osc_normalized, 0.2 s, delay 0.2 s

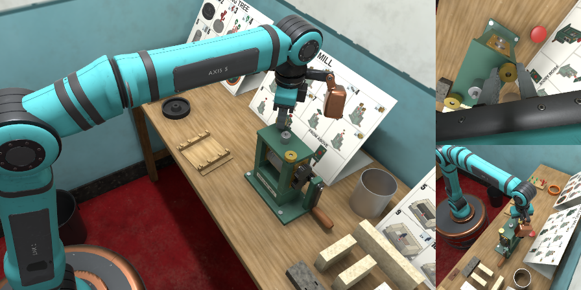R 748 -173 222, 0 0 -100, 82 58 0, 26. Camera 226 -553 800, 43 53 -73, 77 -64 0

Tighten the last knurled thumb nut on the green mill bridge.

[0.000, 0.000, 0.000, -0.002, 0.000, -0.656, 1.00]
